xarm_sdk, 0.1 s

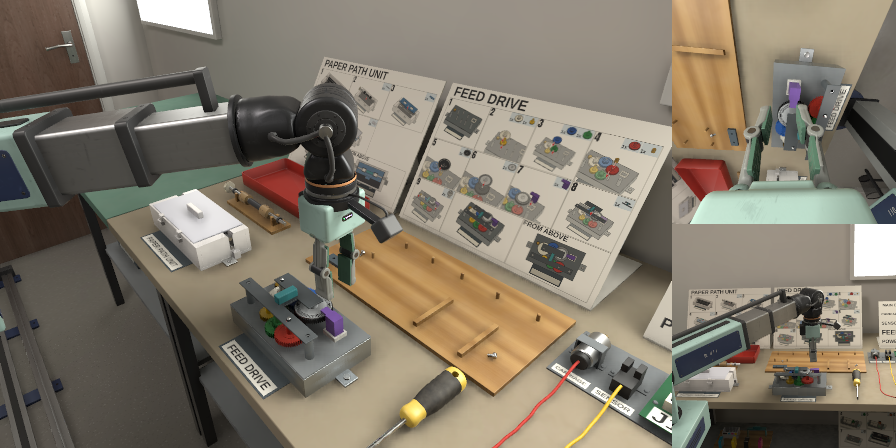R 527 -427 118, 0 0 -100, -99 -11 0, 32. Base. Camera 203 -847 512, 54 68 -50, 77 -63 -4
arm.set_servo_cartesian([527.1, -426.6, 118.2, 180.0, 0.1, -83.6])
arm.set_gripper_position(279)
base.move(0.0, 0.0, 0.0)

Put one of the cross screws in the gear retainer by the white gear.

arm.set_servo_cartesian([570.8, -481.3, 116.2, 180.0, 0.1, -77.1])
arm.set_gripper_position(235)
base.move(0.0, 0.2, 0.0)
